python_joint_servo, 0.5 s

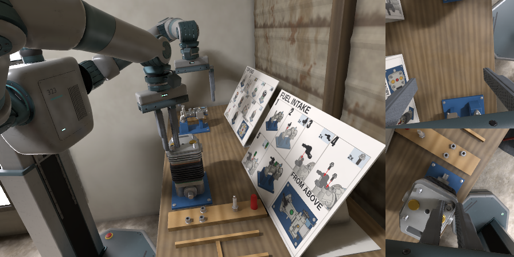R joints 122 30 -116 115 -68 71 130, 524 -124 194, 1 0 -100, -82 -58 -1, 21. L joints 115 41 -104 112 -72 85 -8, 547 197 223, 0 -1 -100, -97 -25 0, 126. Torso joints 683. Base. Camera 731 -701 493, -21 89 -39, 98 18 -13
right.servo_j([2.133, 0.525, -2.032, 2.010, -1.192, 1.238, 2.263])
right.gripper.move(0.021)
left.servo_j([2.013, 0.718, -1.818, 1.951, -1.250, 1.492, -0.142])
left.gripper.move(0.126)
torso.move(0.683)
base.move(0.000, 0.000, 0.000)

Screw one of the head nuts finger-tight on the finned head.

right.servo_j([2.017, 0.565, -1.877, 2.012, -1.261, 1.361, 0.979])
